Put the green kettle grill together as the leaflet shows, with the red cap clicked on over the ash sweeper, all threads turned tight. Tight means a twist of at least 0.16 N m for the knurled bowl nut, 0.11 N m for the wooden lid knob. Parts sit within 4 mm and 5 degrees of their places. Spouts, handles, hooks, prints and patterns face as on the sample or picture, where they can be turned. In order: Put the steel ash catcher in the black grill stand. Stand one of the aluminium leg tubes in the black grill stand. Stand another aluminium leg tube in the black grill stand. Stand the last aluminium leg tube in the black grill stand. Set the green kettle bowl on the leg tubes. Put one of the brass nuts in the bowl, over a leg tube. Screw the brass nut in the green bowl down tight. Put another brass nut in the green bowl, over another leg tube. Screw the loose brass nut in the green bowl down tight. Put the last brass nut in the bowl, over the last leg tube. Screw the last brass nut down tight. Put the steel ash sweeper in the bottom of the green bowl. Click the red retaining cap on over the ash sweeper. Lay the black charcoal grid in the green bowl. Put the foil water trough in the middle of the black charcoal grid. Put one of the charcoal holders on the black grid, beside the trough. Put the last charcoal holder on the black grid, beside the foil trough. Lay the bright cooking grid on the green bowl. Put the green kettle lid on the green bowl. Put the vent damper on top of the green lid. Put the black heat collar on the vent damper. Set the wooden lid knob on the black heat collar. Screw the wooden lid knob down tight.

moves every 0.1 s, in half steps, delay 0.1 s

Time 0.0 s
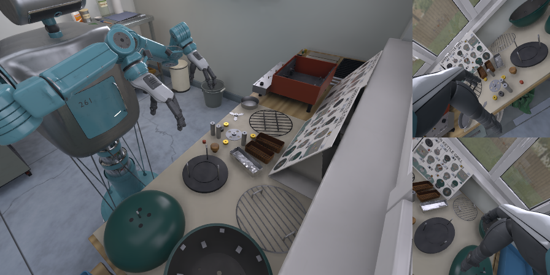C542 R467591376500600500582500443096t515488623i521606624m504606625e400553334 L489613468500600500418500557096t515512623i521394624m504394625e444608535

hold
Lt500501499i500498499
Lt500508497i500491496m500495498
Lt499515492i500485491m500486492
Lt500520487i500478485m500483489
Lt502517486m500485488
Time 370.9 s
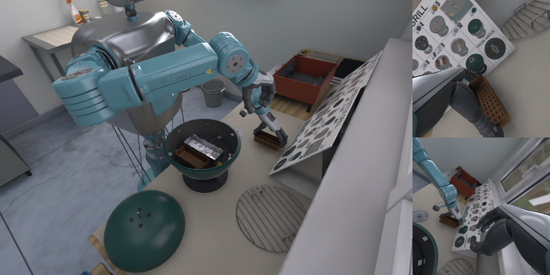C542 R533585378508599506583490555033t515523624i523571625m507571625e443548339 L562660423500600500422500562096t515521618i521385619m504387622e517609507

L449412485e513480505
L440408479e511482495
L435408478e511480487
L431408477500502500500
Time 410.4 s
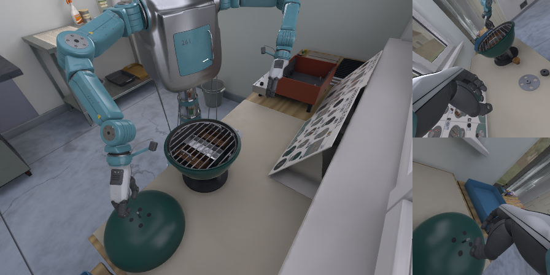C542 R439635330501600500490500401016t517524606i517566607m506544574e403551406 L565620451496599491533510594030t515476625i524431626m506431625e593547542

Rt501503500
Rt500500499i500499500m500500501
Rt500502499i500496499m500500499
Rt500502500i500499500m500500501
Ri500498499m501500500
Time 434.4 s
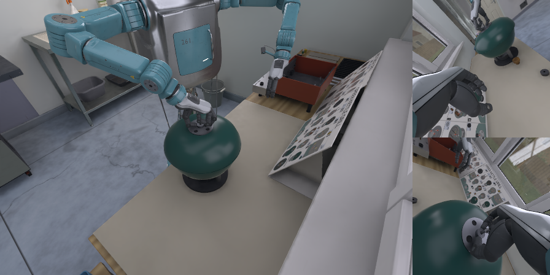C542 R491609385501600499600499500013t517527607i518565608m506545563e402539406 L565620451496599491533510594030t515476625i524431626m506431625e592547542

Rt500497499m500500506
Ri500502500m500500506
Rm500500505
Rm500499505
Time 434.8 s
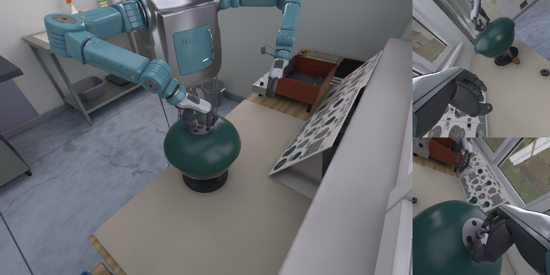C542 R491609385501600499600499500020t517523606i517571608m506544569e402539406 L565620451496600491533510594030t515476625i524431626m506431625e592547542

hold
hold
R500492500
R499484504
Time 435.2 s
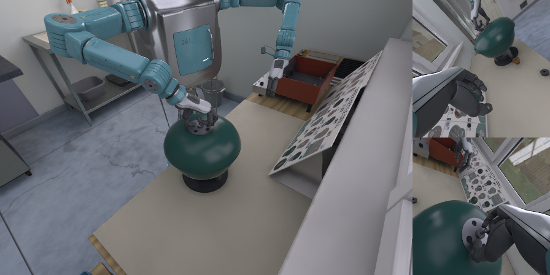C542 R491609385500600499600500500019t517523606i517570608m506543574e402539406 L565620451496600491533510594030t515476625i524431626m506431625e592547542

R501474520
R503472540e493476506
R509480568e495474505
R514496589500496500500
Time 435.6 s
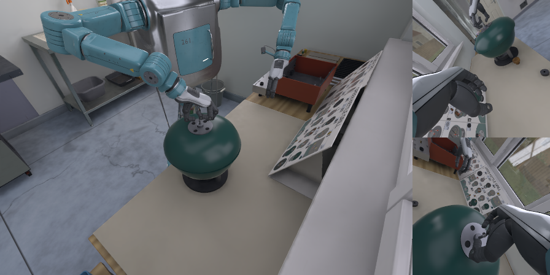C542 R491604391500600499600500500019t517523606i517570608m506544574e400535407 L565619451496599491533510594030t515476625i524431626m506431625e592547542

R521518600e507502496
R525530601500496500500
R527544599502496500500
R525552591502496500500
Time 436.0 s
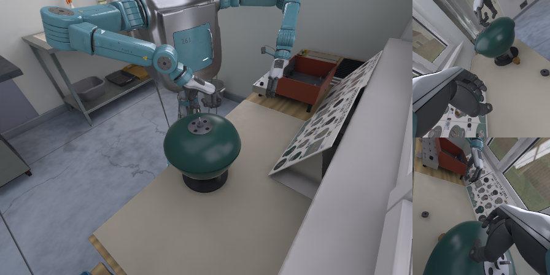C542 R496608411500600499600500503019t517523606i517570608m506544574e405536406 L565619451496599491533510594030t515476625i524431626m506431625e592547542

R523550573502496500500
R518540551
R508524527500498500500
R502508510
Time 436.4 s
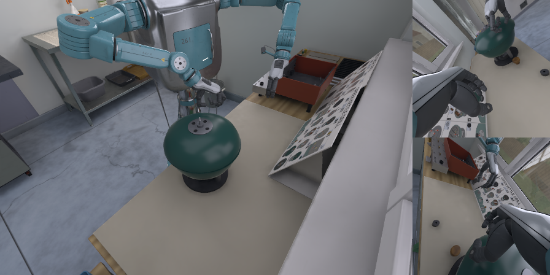C542 R500617425500600500600500505019t517523606i517570608m506544574e412541404 L565620451496600491533510594030t515476625i524431626m506431625e592547542

hold
hold
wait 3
R500502498
hold
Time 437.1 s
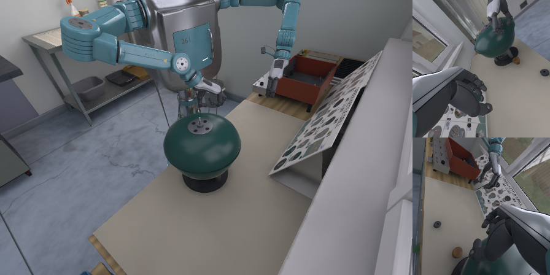C542 R500618426500600499600500506019t517523606i517570608m506544574e412541404 L565620451496599491533510594030t515476625i524431626m506431625e592547542

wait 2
Rt500500501i500501502m500500501
Rt501495509i500508511m499501512
Rt502483517i501521517m498510532
Rt500472516i503530513m499539546
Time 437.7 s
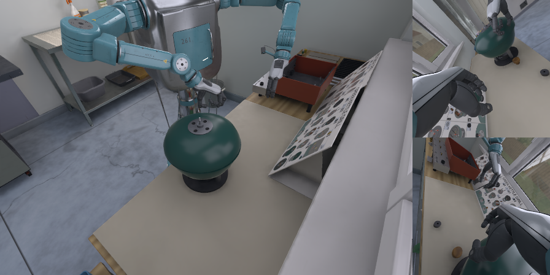C542 R500618425500600499600500506030t518517616i517580620m506544588e412542404 L565620451496599491533510594030t515476625i524431626m506431625e592547542

Rt499471508i506525505m501559537
Rt497482501i506513500m502545519
Rt498492498i504504499m502526502
Rt498497499m501512500
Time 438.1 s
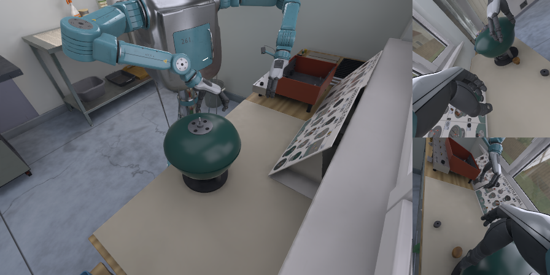C542 R500618425500600499600500506096t516490624i523605624m506597626e412542404 L565620451496599491533510594030t515476625i524431626m506431625e592547542

hold
Rm500504500
Rt500503501i501502500
R501504504t500510502i501496500m500494500
R502510510t500511501i500490500m500489500
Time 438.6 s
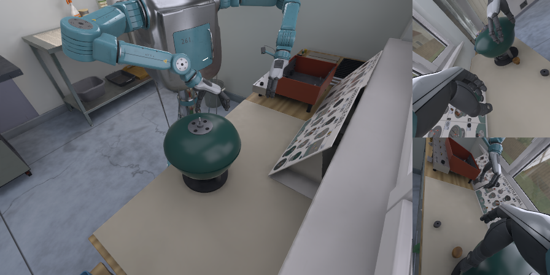C542 R500618425500600499600500506096t515489623i524603625m507606625e412542404 L565620451496599491533510594030t515476625i524431626m506431625e592547542

R507522521t500511500i500488500m500488500
R513538532500498500500t500510500i500490500m500489500
R516550542t500511500i500489500m500488500
R518556545500498500500t500513500i500489500m500488500
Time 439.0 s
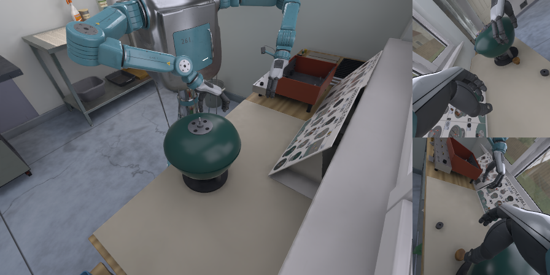C542 R502624431500600500600500506072t515503625i524589626m507592625e417548403 L565620451497600491533510594030t515476625i524431626m506431625e592547542

R519558547500496500500t500511500i500490500m500488500e541550501
R519558549t500500499i500500499m500499500e542552505
R517558547500496500500t500504500i500498500m500497500
R516556544t500501500i500496500m500497500
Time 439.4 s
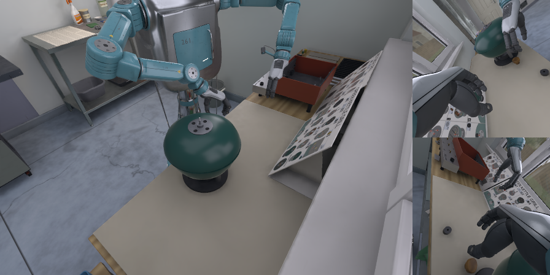C542 R505635439500600500600500508051t515514624i524579626m507580626e424557404 L565620451496600491533510594030t515476625i524431626m506431625e592547542

R513554540t500504500i500495500m500495500
R514552536500498500500t500501500i500499500m500499500
R513548532t500506499i500498499m500497499
R511544528t500502500i500499500m500498500
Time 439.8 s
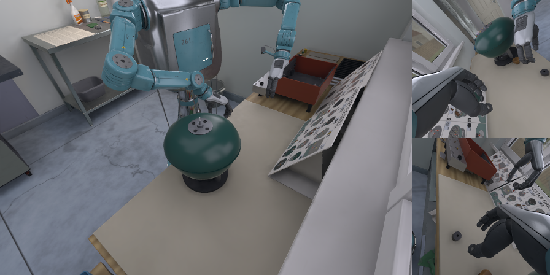C542 R509647449499600500599501510047t515516624i524576625m507578626e431570408 L565620451497600491533510594030t515476625i524431626m506431625e592547542

R507534521500498498500t500502500i500498500m500498500
R506524515t500506499i500496500m500496499
R504514509t500500501i500501500m500499500
R503508503t500499500
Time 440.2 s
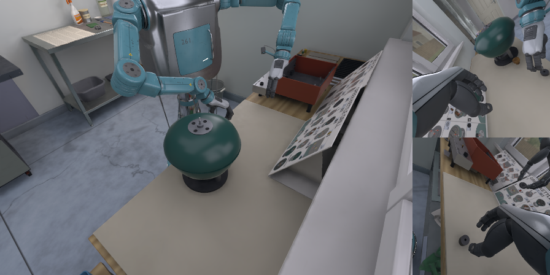C542 R510654453500600500599500511038t515521624i524573625m506574625e433576410 L565620451497600491533510594030t515476625i524431626m506431625e592547542

Ri500502500
Rt500499500m500501500
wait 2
R498508500
R498522500
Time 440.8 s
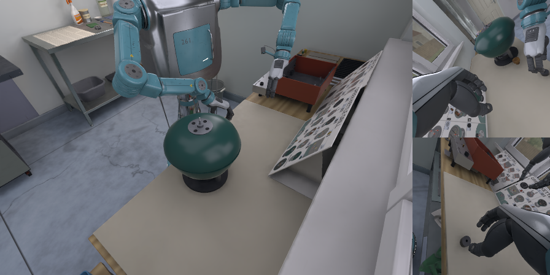C542 R511655453500600500599500511042t515518624i524575625m507575625e433576411 L565620451496599491533510594030t515476625i524431626m506431625e592547542

R500538500502498502500e508516506
R500550500e509522510
R500550500e506526515
R498544500e502526516
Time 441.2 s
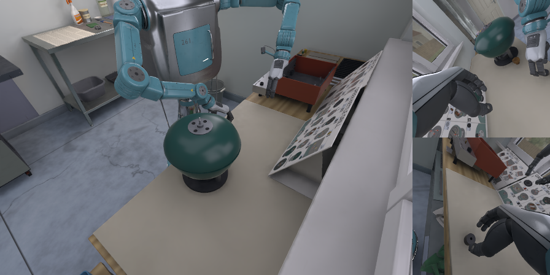C542 R511663453499600501599501512042t515518624i524575625m507575625e434581413 L565620451496600491533510594030t515476625i524431626m506431625e592547542

R500528500e502518510
R500516500e501510506
Re500504502
R500502500
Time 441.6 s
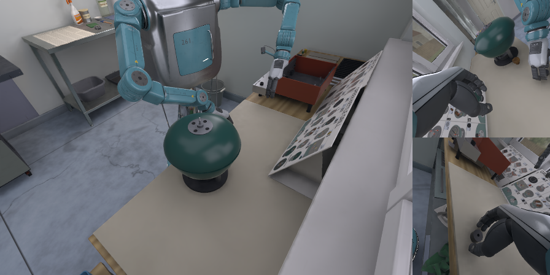C542 R510668453499600501599500512042t515518624i524575625m507575625e435583414 L565620451496600491533510594030t515476625i524431626m506431625e592547542

hold
Rt500505500i500496500m500495500
hold
Rt500505500i500496500m500495500
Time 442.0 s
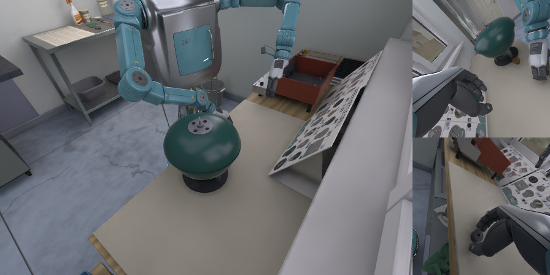C542 R511669453500600501599500512036t515522624i524572625m506572625e435583414 L565620451496599491533510594030t515476625i524431626m506431625e592547542

Rt500504500i500496500m500495500
Rt500504500i500496500m500495500
Rt500504500i500496500m500495500
Rt500504500i500496500m500495500
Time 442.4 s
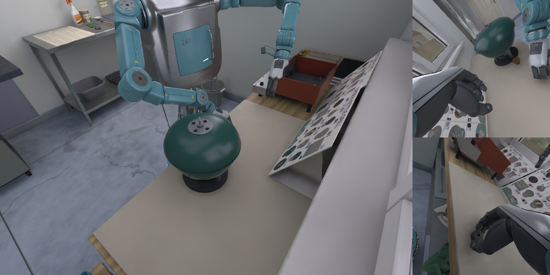C542 R510669453500600501599500512027t515526624i524568625m506567625e435583414 L565620451496599491533510594030t515476625i524431626m506431625e592547542

Rt500504500i500496500m500495500
Rt499500500i500496500m500500499
Ri500496500m500501500
Rt500503499i500501500m500498499
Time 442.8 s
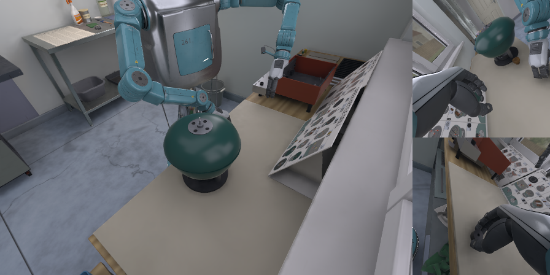C542 R510669453500600501599500512023t515526625i524564625m507565625e435583414 L565620451496599491533510594030t515476625i524431626m506431625e592547542

Rt501508498i500499499m500496499
Rt501510498i499498499m500495499
hold
Ri499497499
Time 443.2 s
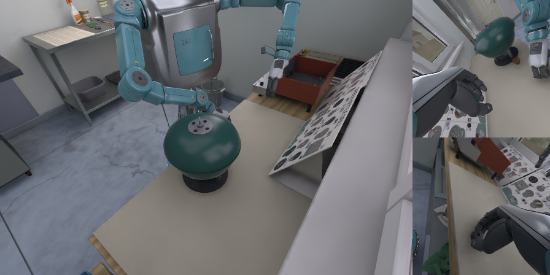C542 R510669453500600501599500512021t515528624i524565625m507564626e435583414 L565620451496599491533510594030t515476625i524431626m506431625e592547542

hold
hold
R500494500
R500482498
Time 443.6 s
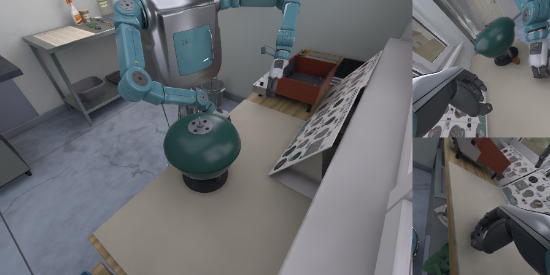C542 R510669453500600501599500512021t515528624i523564625m507564626e435583414 L565620451496599491533510594030t515476625i524431626m506431625e592547542

R498460490
R494440483
R491420471e482434467
R487406460t501508498m499494498e480418466
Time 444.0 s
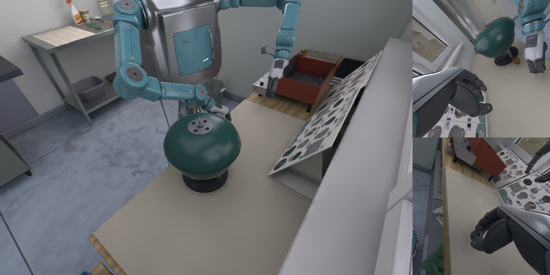C542 R509657450500600500599500512021t515528624i523565625m507564626e432575409 L565620451496599491533510594030t515476625i524431626m506431625e592547542

R485400452i500496499e472408467
R485400450t501510498e467406473
R484400448i500495499e467402481
R484402446t500511497e464400488
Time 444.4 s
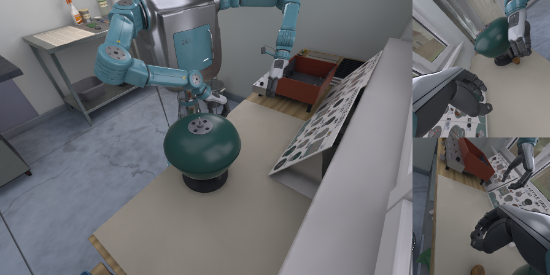C542 R506636439500600500599500512021t516528624i524564625m506564626e425555404 L565620451496600491533510594030t515476625i524431626m506431625e592547542

R483402444m500494497e460400495
R483404442
R482406438e450428507
R481412435e443450513
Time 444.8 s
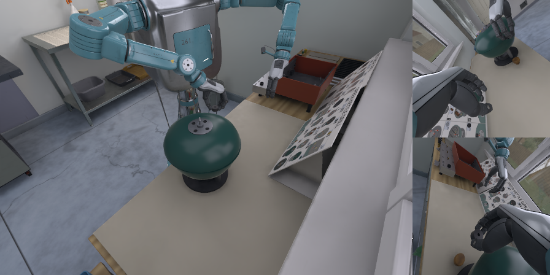C542 R503618429500600500599500512020t516529624i524564625m506563625e418540403 L565620451496599491533510594030t515476625i524431626m506431625e592547542

R477420427
R477426419
R476436413
R474444412
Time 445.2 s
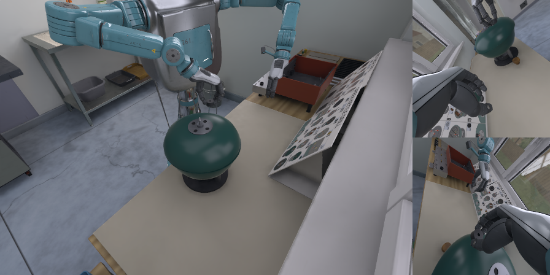C542 R497600410500600501599500512020t516529624i524564625m506563625e405532406 L565620451496599491533510594030t515476625i524431626m506431625e592547542

R474450414
R477458417
R479468427500502500500
R481476437
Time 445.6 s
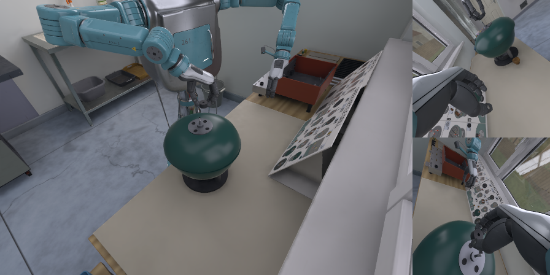C542 R493591395500600501599500512020t516529624i524564625m506563625e401533407 L565620451496599491533510594030t515476625i524431626m506431625e592547542

R487486454e504498499
R493492469e506496499
R496498484e504498499
Re500500500
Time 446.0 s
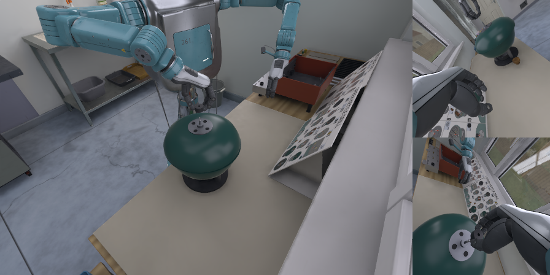C542 R490588386500600501599500511020t516529624i524564625m506563625e401533407 L565620451496599491533510594030t515476625i524431626m506431625e592547542

hold
hold
R500500500
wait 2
R500506500
R500512500
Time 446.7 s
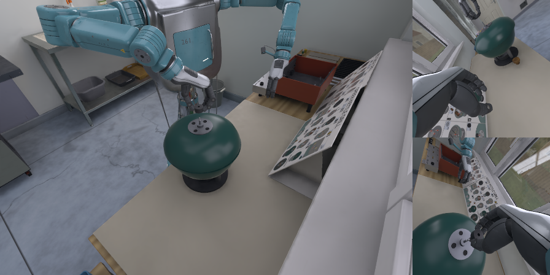C542 R490588386500600501599500511020t516529624i524564625m506563625e401533407 L565620451496600491533510594030t515476625i524431626m506431625e592547542

R500522502
R498528502
R498532502
R500528500
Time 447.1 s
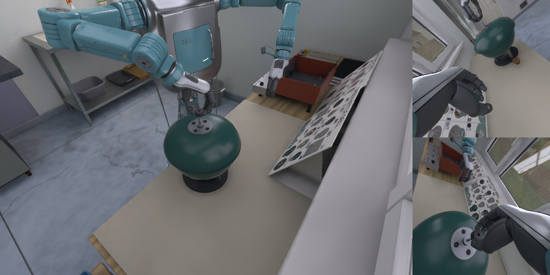C542 R490593386500600501599500511020t516529624i524564625m506563625e401535407 L565620451496600491533510594030t515476625i524431626m506431625e592547542

R500522500
R500516500
hold
hold
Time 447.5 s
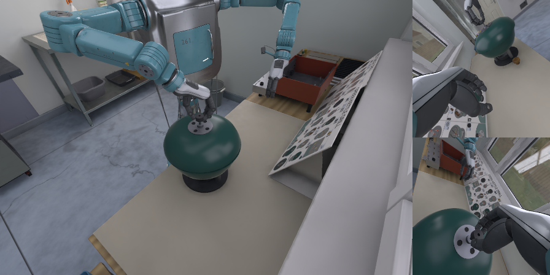C542 R490598386500600501599500511020t516529624i524564625m506563625e401537407 L565620451496600491533510594030t515476625i524431626m506431625e592547542

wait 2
R500504500
R500508500
R500514500
R500518500
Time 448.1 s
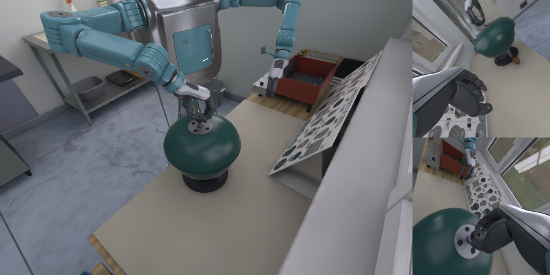C542 R490598386500600501599500511020t516529624i524564625m506563625e401537407 L565620451496599491533510594030t515476625i524431626m506431625e592547542

R500518500
R500514500t500508498i499496499m500496498
R500508500t500503500i500499500m500498500
Rt500499500i500501500m500501500
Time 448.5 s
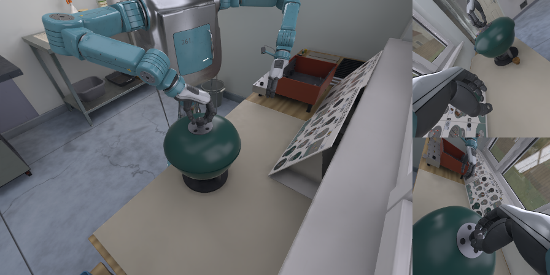C542 R490602386500600501599500511021t516528624i524564625m506564625e402538406 L565620451496600491533510594030t515476625i524431626m506431625e592547542

Rt500499500i500501500m500501500
Rt500498500i500502500m500502500
Rt500498500i500503500m500502500
Rt500495500i500506500m500506500
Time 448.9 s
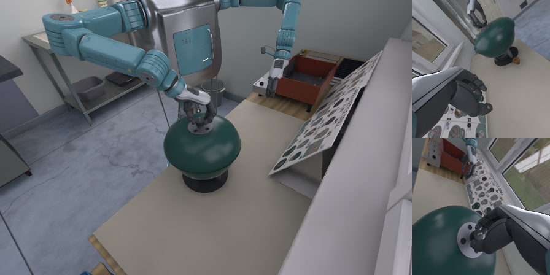C542 R490602386500600501599500511025t515526625i524566625m506566625e402539406 L565620451496599491533510594030t515476625i524431626m506431625e592547542

Rt500494500i500507500m500508500
hold
hold
hold
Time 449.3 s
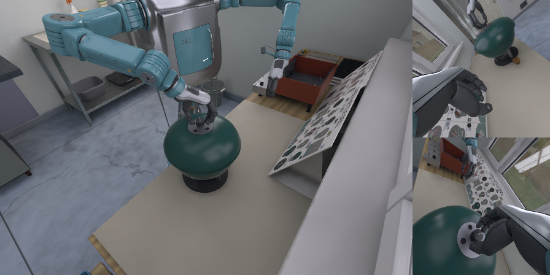C542 R490602386500600501599500511038t515520625i524573625m506574625e402539406 L565620451496599491533510594030t515476625i524431626m506431625e592547542

hold
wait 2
R500494500e500492500 L499488504500496500500
R500484500e498488500 L496474511502488502500
R499464506e497484505 L491454523503476505500
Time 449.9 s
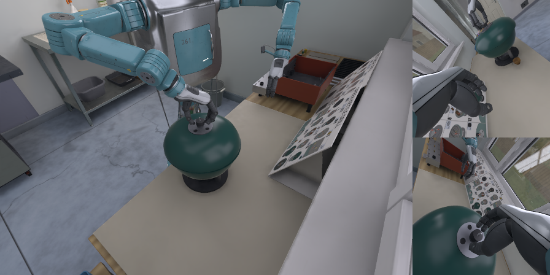C542 R490601386500600501599500511039t515520625i524573625m506574625e402537406 L565617452496600491529510595030t515476625i524431626m506431625e593545544

R499448513e491478506 L487438532504464507500
R501438520 L488424536504456507500
R500440527 L488424536504454507500
R499452525 L489430531504458507500
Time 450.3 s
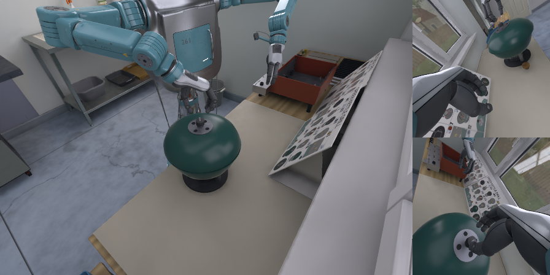C542 R490589390500600501599500511039t515520625i524573625m506574625e400533408 L562603459494599492501508600030t515476625i524431626m506431625e593541553

R498468519 L488442529502466508500
R500484510 L490458521501476506500
R501494504 L495472513501486504500
L497486507
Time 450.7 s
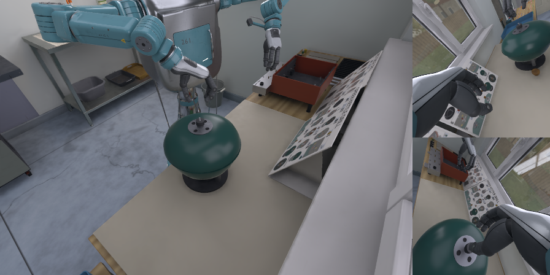C542 R490585393500600501599500511039t515520625i524573625m506574625e398531408 L560594464492599491482507598030t515476625i524431626m506431625e593539557

L500496502500498502500
L500500500
hold
hold
B501496497
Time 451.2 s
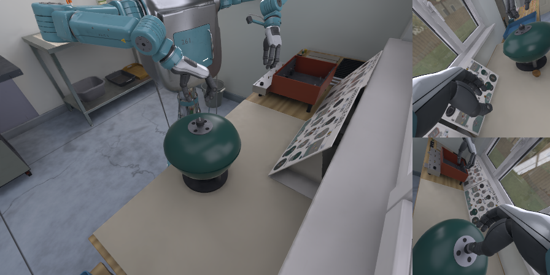C542 R490585393500600501599500511039t515520625i524573625m506574625e398531408 L560592464491599491480507598030t515476625i524431626m506431625e593538557

B505487489
B511474477
L496500493 B516462465
B519452456
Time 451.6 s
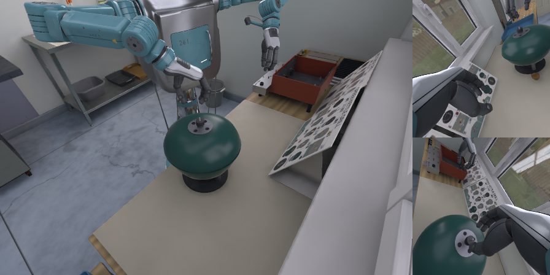C542 R480584385500600500600500506039t515520625i524573625m506574625e386531403 L553592453490599492485507599030t515476625i524431626m506431625e589538540

B521446452
B521445451
B520448453
B517455458
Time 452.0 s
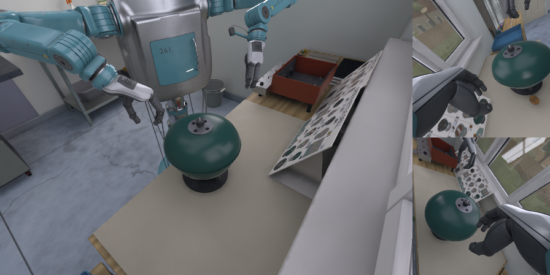C542 R445585362500600501600500492039t515520625i524573625m506574625e355531395 L528592419489599494500506600030t515476625i524431626m506431625e576538500

B514465467
B509477479
B504490491
hold
